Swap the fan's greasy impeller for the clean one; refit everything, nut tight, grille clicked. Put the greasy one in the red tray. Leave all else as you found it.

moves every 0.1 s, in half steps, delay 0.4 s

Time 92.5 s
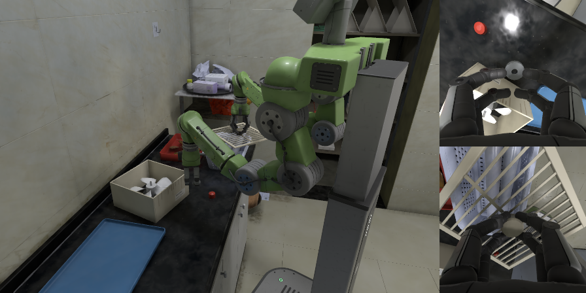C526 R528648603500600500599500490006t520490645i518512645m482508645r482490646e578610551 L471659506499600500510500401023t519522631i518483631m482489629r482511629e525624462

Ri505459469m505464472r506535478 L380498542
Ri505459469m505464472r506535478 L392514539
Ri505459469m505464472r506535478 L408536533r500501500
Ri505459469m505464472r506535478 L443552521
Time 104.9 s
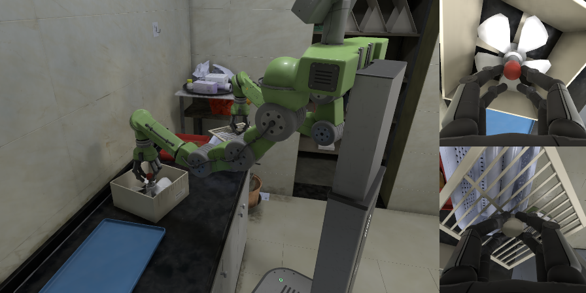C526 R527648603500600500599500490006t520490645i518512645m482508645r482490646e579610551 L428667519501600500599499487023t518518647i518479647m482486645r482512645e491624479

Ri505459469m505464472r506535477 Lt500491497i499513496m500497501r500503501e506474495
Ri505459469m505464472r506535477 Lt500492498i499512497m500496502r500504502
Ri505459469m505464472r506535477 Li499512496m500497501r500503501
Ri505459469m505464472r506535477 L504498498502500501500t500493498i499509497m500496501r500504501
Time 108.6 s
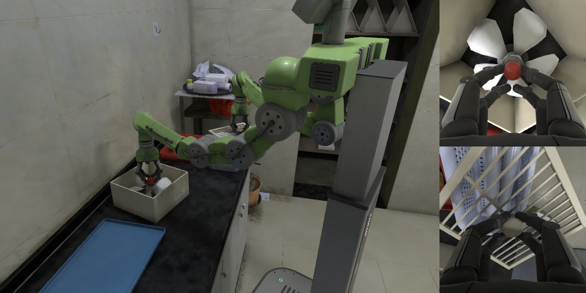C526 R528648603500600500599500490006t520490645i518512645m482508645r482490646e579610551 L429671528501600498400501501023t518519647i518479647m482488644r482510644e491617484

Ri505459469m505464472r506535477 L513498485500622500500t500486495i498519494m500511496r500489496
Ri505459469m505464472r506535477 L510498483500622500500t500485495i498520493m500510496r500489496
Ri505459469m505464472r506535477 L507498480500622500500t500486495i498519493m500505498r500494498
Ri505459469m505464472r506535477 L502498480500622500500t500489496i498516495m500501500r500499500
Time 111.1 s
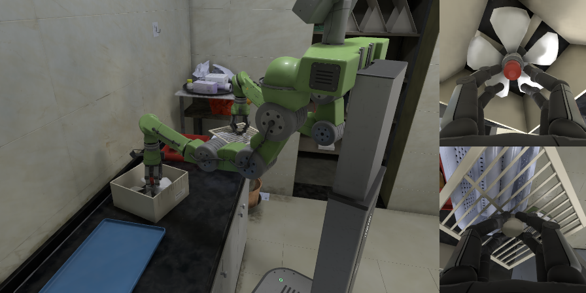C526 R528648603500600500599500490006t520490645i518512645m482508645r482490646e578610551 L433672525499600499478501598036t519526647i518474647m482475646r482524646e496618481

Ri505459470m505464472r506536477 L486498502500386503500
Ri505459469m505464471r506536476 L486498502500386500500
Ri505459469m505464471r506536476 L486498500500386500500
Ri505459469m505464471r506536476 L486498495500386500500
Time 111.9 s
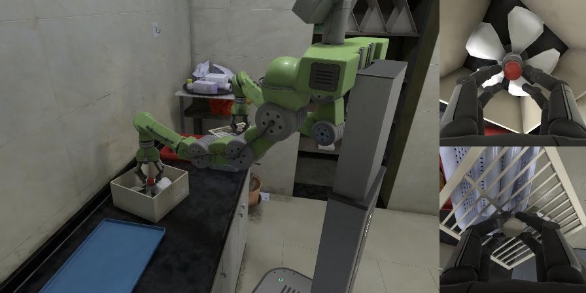C526 R528648603500600500599500490006t520490645i518512645m482508645r482490645e579610551 L427672528501600498404501472036t519526647i518474647m482475647r482525646e490617484

Ri505459469m505464471r506536476 L496498482500386500500
Ri505459469m505464471r506536476 L500500483500386500500
Ri505459470m505464472r506536477 L503498482500386500500
Ri505459470m505464472r506536477 L506498482500386500500
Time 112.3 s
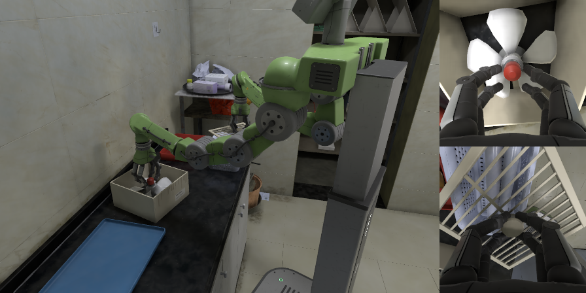C526 R528648603500600500599500490006t520490645i518512645m482508645r482490645e579610551 L425671525502600500454501411036t519526647i518474647m482475647r482525646e488618483

Ri505459469m505464471r506536476 L510498483500386500500
Ri505459469m505464471r506536476 L513498485500386500500
Ri505459469m505464471r506536476 L515498489500386500500
Ri505459470m505464472r506536477 L517498490500388500500
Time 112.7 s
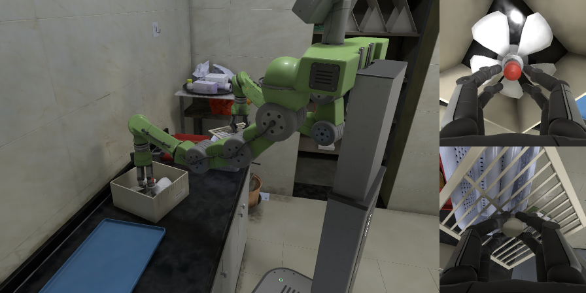C526 R528648603500600500599500490006t520490645i518512645m482508645r482490646e579610551 L425672522501600501543501410036t519526647i518474647m482475647r482525646e489622481

Ri505459470m505464472r506536477 L515500493500416500500
Ri505459469m505464471r506536476 L507498497500458500500
Ri505459469m505464471r506536476
Ri505459469m505464471r506536476 L501498498
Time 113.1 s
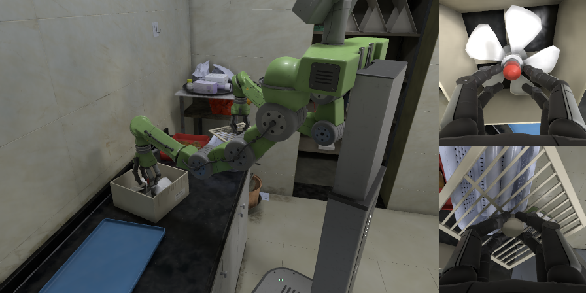C526 R528648603500600500599500490006t520490645i518512645m482508645r482490645e579610551 L427671520500600502592501460036t519526647i518474647m482475647r482525646e492626479

Ri505459470m505464472r506536477 Lt499498499i500502499m500501500
Ri505459470m505464472r506536477 Lt499494499i500506499m500505500r500496500
Ri505459469m505464471r506536476 L500496497497500500500i500506500
Ri505459469m505464471r506536476 L500496497496500499500t500496500m500505500r500496500
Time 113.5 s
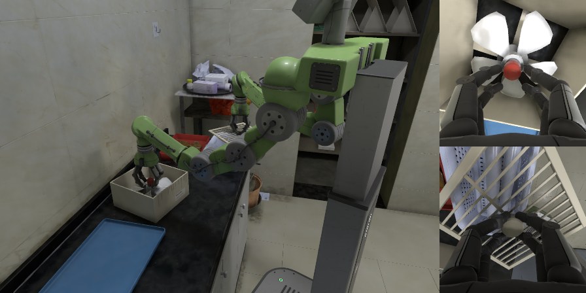C526 R528648603500600500599500490006t520490645i518512645m482508645r482490645e578610551 L428672519500600502598501478036t519526647i518474647m482475647r482525646e492627478

Ri505459469m505464471r506536476 Li500499500m500505500r500496500
Ri505459470m505464472r506536477 L501498498500502500500t500501500r500496500
Ri505459470m505464472r506536477 Lt500492497i500514495m500512495r500488496
Ri505459469m505464471r506536476 L497498500500528500500t500477490i500535484m500530484r500470485
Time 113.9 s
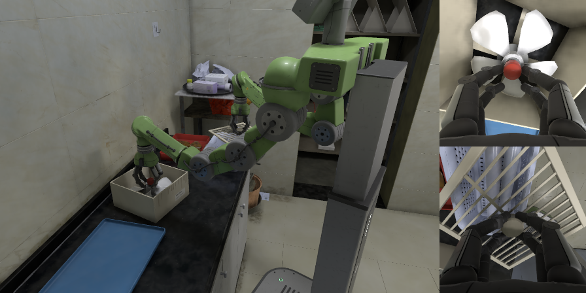C526 R528648603500600500599500490006t520490645i518512645m482508645r482490645e579610551 L428671519500600500598500478027t518521646i518477647m482479647r482522646e492626479

Ri505459469m505464471r506536476 L492498504500572500500t500466481i500548469m500543470r500458471
Ri505459469m505464471r506536476 L490498507500604500500t500467481i500547470m500533477r500467477
Ri505459470m505464472r506536477 L489498509500612500500t500468483i500544473m500526483r500473483
Ri505459470m505464472r506536477 L492496511500614500500t500471486i500541477m500523486r500476486
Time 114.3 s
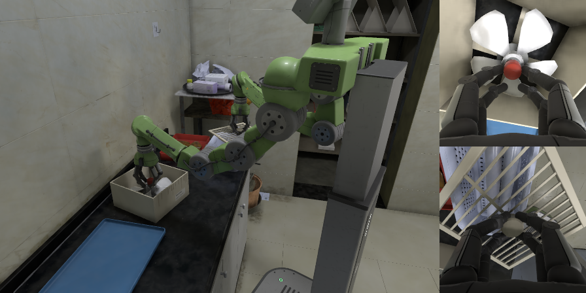C526 R528648603500600500599500490006t520490645i518512645m482508645r482490645e579610551 L428672519500600500596500471024t518520646i518479646m482492642r482509642e491626479

Ri505459469m505464471r506536476 L495496514500614500500t500473487i500540479m500522488r500478488
Ri505459469m505464471r506536476 L498496516500616500500t500474488i500539480m500520489r500479489
Ri505459469m505464471r506536476 L501496516500614500500t500475488i500537481m500519489r500480489
Ri505459469m505464472r506536476 L506498516501614498500t500477490i500535483m500517490r500482490
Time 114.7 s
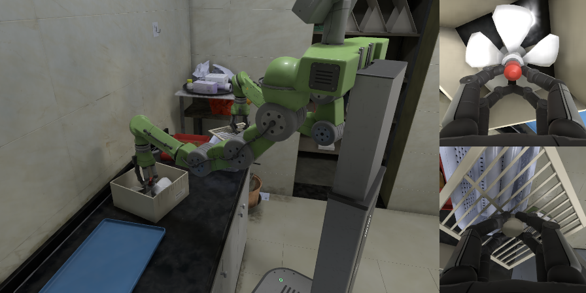C526 R528648603500600500599500490006t520490645i518512645m482508645r482490646e579610551 L425672521500600499549499413022t518519645i518480646m482496640r482506641e489622481

Ri505459469m505464472r506536476 L510498514501614498500t500478491i500532485m500515492r500484492
Ri505459470m505464472r506536477 L512498514500616500500t500479492i500530486m500513493r500486493
Ri505459470m505464472r506536477 L515498510502614501500t500480492i500529487r500487493
Ri505459469m505464471r506536476 L517498507500614500500t500481492i500527488m500511494r500488494
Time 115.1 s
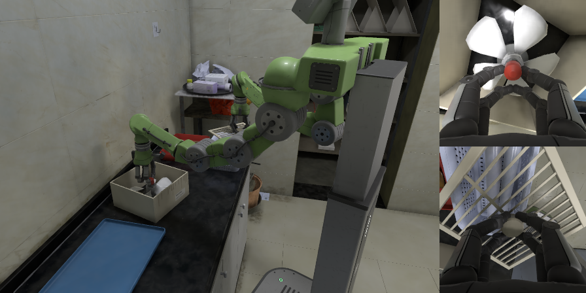C526 R528648603500600500599500490006t520490645i518512645m482508645r482490645e579610551 L425672525500600500469500405023t518519646i518480646m482496641r482506641e489619483

Ri505459469m505464471r506536476 L519498504500614500500t500482493i500526489m500509495r500490495
Ri505459469m505464471r506536476 L522498501500614500500t500483493i500524490m500508496r500491495
Ri505459469m505464472r506536476 L521498498500616500500t500483494i500524491r500492496
Ri505459469m505464472r506536476 L519498494500614500500t500483494i500523491m500508496
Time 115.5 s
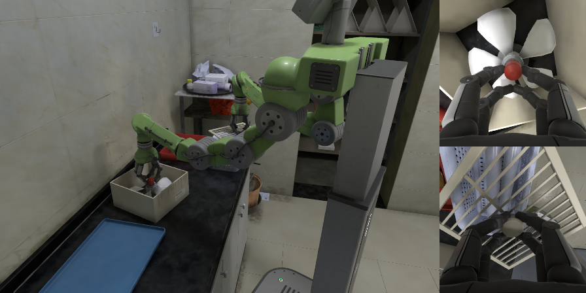C526 R528648603500600500599500490006t520490645i518512645m482508645r482490645e579610551 L427672528500600500410500457023t518520646i518480646m482496641r482507642e490619484

Ri505459470m505464472r506536477 L519498491501614498500
Ri505459469m505464471r506536476 L516498487498616499500t500484494i500522491m500507497r500492497
Ri505459469m505464471r506536476 L513498485498616499500i500521492m500506497r500494497
Ri505459469m505464471r506536476 L512498484500614500500t500485495i500520493m500505498r500494498
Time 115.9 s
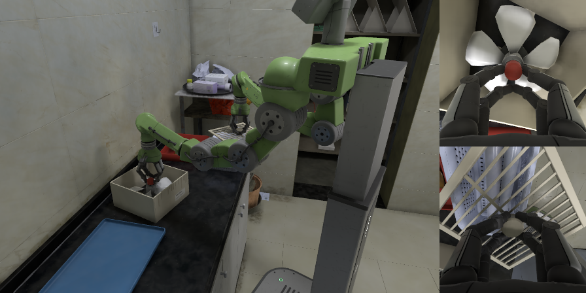C526 R528648603500600500599500490006t520490645i518512645m482508645r482490645e579610551 L430672528499600500407499537023t518520646i518480646m482495641r482507642e493619483

Ri505459469m505464472r506536476 L508498481500614500500i500519493r500495498
Ri505459469m505464472r506536476 L504498481500614500500t500486495m500504498
Ri505459470m505464472r506536477 L501498481500616500500i500518493r500496498
Ri505459469m505464471r506536476 L497498480500614500500t500487496i500517494m500502499r500497499
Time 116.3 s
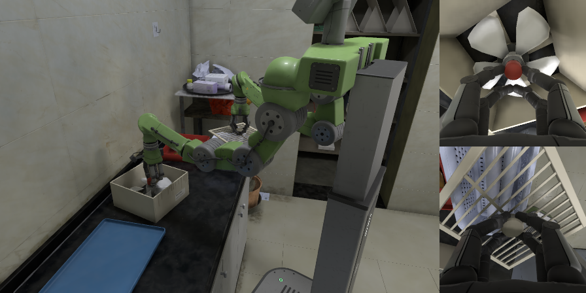C526 R528648603500600500599500490006t520490645i518512645m482508645r482490645e579610551 L433672525500600500464500593024t519520646i518480646m482495642r482507642e496619480

Ri505459469m505464471r506536476 L493500483498614499500t499488496i501516494r500498499
Ri505459469m505464471r506536476 L494498488498586499500m500501500
Ri505459469m505464472r506536476 L497498493500542500500t499489496i501515495r500499499
Ri505459469m505464472r506536476 Lt500489496i501515495m500501500
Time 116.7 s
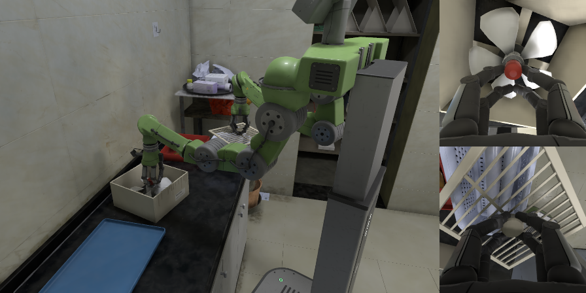C526 R528648603500600500599500490006t520490645i518512645m482508645r482490645e579610551 L433672522500600500544500590024t519520647i518480647m482495642r482507642e497617478

Ri505459470m505464472r506536477 Li501515495
Ri505459469m505464471r506536476 Lt500490497i501514496r500499500
Ri505459469m505464471r506536476 Lt500495499i500507498m500501500
Ri505459469m505464471r506536476 Lt499500500i500501500m500500499r500500501
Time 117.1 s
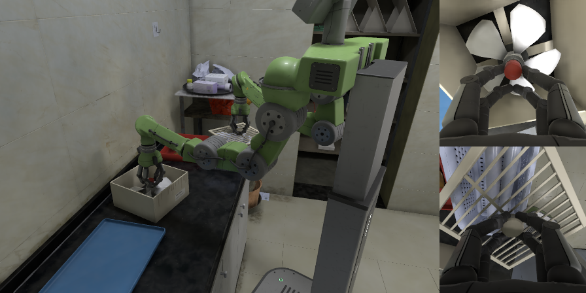C526 R528648603500600500599500490006t520490645i518512645m482508645r482490645e579610551 L432672520500600500574500567024t518520647i518480647m482494642r482508642e496615478

Ri505459469m505464472r506536476 Lt500501500i500499500m500499500r500501500
Ri505459469m505464472r506536476 Lt500502500i500498500m500498500r500502500
Ri505459470m505464472r506536477 L506500502500472500500t500502500i500498500m500497501r500503500
Ri505459469m505464471r506536476 L510500507500428500500t500503500i500497500m500496501r500504500
Ri505459469m505464471r506536476 L509498511500396500500t500505500i500496500m500487503r500511502
Ri505459469m505464471r506536476 L507496515500386500500t500502500m500485503r500512503
Ri505459469m505464472r506536476 L506498516500386500500m500487503r500511503
Ri505459469m505464472r506536476 L501498516499386502500m500492502r500507502
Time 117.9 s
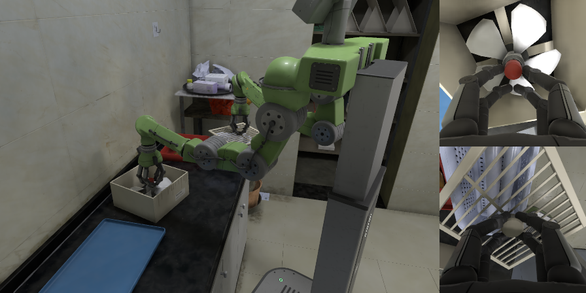C526 R528648603500600500599500490006t520490645i518512645m482508645r482490645e578610551 L433672521500600500557500582031t518524647i518477647m482491643r482511643e496616478

Ri505459470m505464472r506536477 L497498515499384502500m500496501r500504501
Ri505459469m505464471r506536476 L495498514500384500500m500497500r500503500
Ri505459469m505464471r506536476 L492498511502386501500r500502500
Ri505459469m505464471r506536476 L489498509502384501500
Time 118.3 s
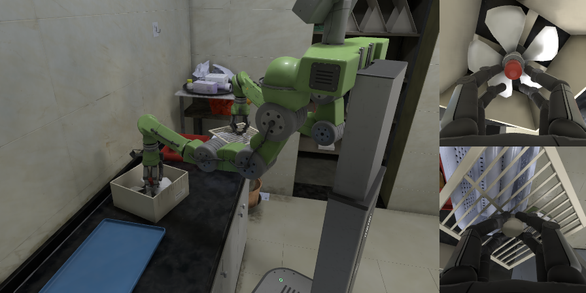C526 R528648603500600500599500490006t520490645i518512645m482508645r482490645e578610551 L433672524501600500490500600036t518526647i518474647m482478646r482522646e496619480

Ri505459469m505464472r506536476 L488498506500384500500
Ri505459469m505464472r506536476 L485498504500384500500
Ri505459470m505464472r506536477 L486498500500386500500
Ri505459469m505464471r506536476 L485498497500386500500
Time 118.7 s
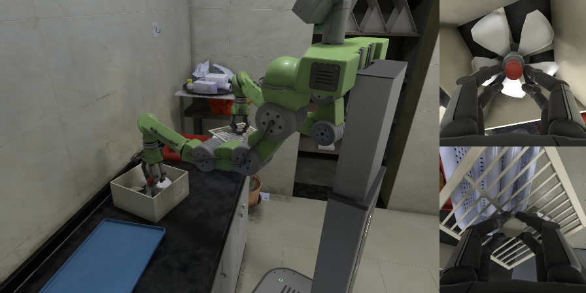C526 R528648603500600500599500490006t520490645i518512645m482508645r482490645e578610551 L432672527500600500420500560036t518526647i518474647m482474646r482526646e494619482

Ri505459469m505464471r506536476 L486498492500386500500
Ri505459469m505464471r506536476 L485498490499384502500
Ri505459469m505464472r506536476 L488498486499384502500
Ri505459469m505464472r506536476 L492498484502384501500
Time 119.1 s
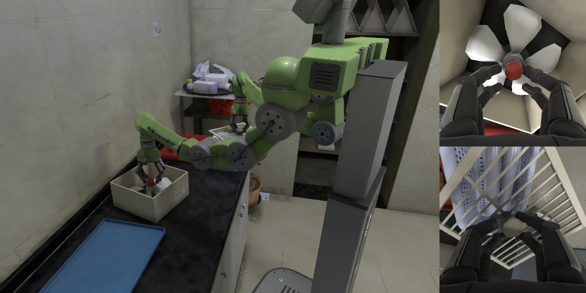C526 R528648603500600500599500490006t520490645i518512645m482508645r482490646e579610551 L428672528500600500402500482036t518526647i518474647m482474646r482526646e491619484

Ri505459469m505464471r506536476 L496500482502386501500
Ri505459469m505464471r506536476 L498498482500386500500
Ri505459469m505464471r506536476 L501496481500386500500
Ri505459470m505464472r506536477 L504496481500386500500
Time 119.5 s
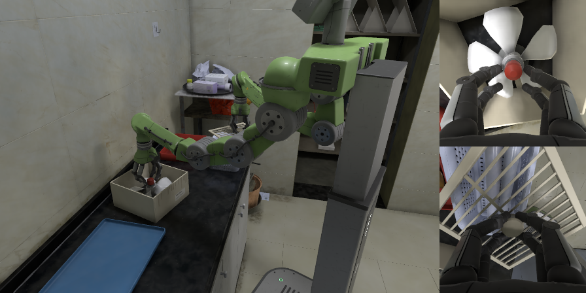C526 R528648603500600500599500490006t520490645i518512645m482508645r482490645e579610551 L425672526500600500446500416036t518526647i518474647m482474646r482526646e489619483

Ri505459469m505464472r506536476 L508500481500386500500
Ri505459469m505464472r506536476 L512500484500384500500
Ri505459469m505464472r506536476 L515498486500384500500
Ri505459469m505464471r506536476 L515498489500386500500
